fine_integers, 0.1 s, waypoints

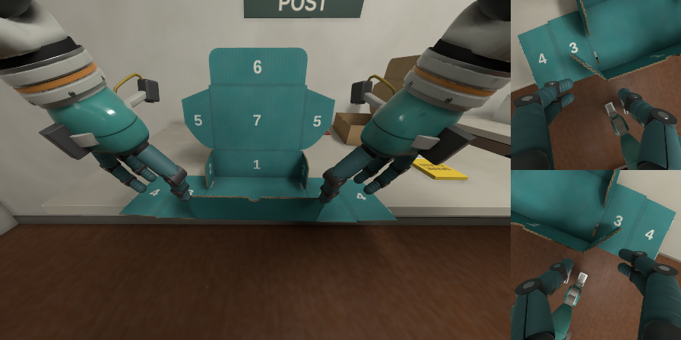R 413 -145 903, 32 13 -94, 40 -92 1, 66, tips 0 -42 146, 12 41 147, -12 41 147. L 416 146 905, 32 -13 -94, -41 -91 -1, 65, tips 0 42 146, 12 -41 147, -12 -40 147. Base. Head 0 30. Camera 198 0 1060, 87 0 -50, 0 -100 0
41307,-14497,90314,-29679,-6241,-5269,6581,0,-4218,14582,1152,4079,14688,-1151,4067,14665,41556,14586,90494,29676,-6315,5306,6519,0,4178,14555,1151,-4063,14663,-1152,-4039,14667,0,0,0,-14,5250

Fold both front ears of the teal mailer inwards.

41046,-14259,90023,-30195,-4327,-5357,6579,0,-4197,14582,1151,4111,14690,-1152,4067,14664,41301,14391,90160,30195,-4459,5384,6635,0,4185,14550,1152,-4096,14666,-1151,-4073,14670,-24,-5,1,-137,5222
